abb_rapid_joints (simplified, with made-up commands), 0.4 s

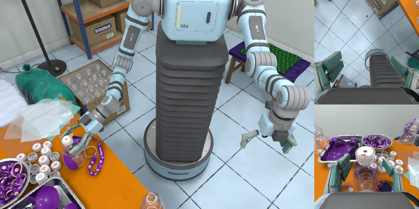R joints 5 21 83 -40 -47 71, 476 -490 136, 65 -66 -37, -72 -70 -1, 86. L joints 69 0 46 0 -114 0, 552 212 287, 0 0 -100, 0 -100 0, 120. Torso joints 358. Camera 988 -116 943, -68 -3 -73, -5 100 1
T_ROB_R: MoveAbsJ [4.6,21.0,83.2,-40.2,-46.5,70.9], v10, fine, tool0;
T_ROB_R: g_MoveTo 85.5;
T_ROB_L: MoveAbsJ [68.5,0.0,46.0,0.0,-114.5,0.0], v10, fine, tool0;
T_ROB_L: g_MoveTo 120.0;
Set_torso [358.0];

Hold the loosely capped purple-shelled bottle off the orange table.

T_ROB_R: MoveAbsJ [5.5,18.0,72.7,-61.1,-39.0,88.8], v300, fine, tool0;
T_ROB_R: g_MoveTo 83.8;
T_ROB_L: MoveAbsJ [68.5,0.0,46.1,0.0,-114.6,0.0], v10, fine, tool0;
